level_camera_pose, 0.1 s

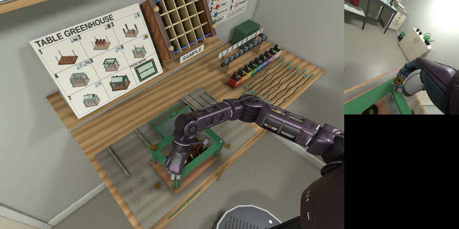R 33 738 288, 0 100 0, -36 0 -93, 16, tips 13 24 104, 20 54 105, 5 52 105, -8 36 47, -18 35 42. Base. Camera 926, 1 80 60, 100 -2 0
R508684322500600500464500407016t500500500i500500500m500500500r500500500l500500500 B500500500

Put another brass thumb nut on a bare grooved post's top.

R508685322500600500464500407001t501514496i499492498m500493497
